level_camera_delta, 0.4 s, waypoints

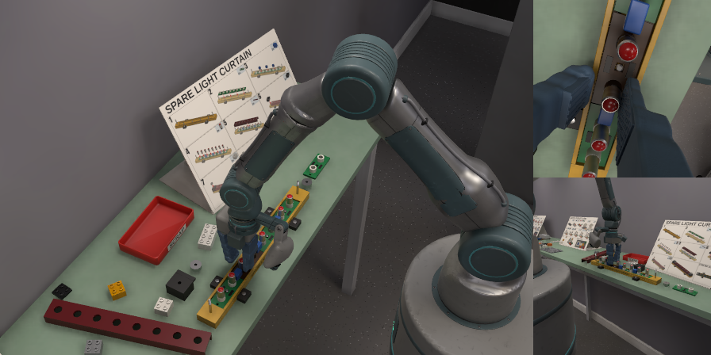R -48 1232 945, 1 100 0, 87 -1 -50, 26. Base. Camera 1276, 0 71 70, 100 0 0

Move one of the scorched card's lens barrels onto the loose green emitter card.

R500500500501500501474 B500500500
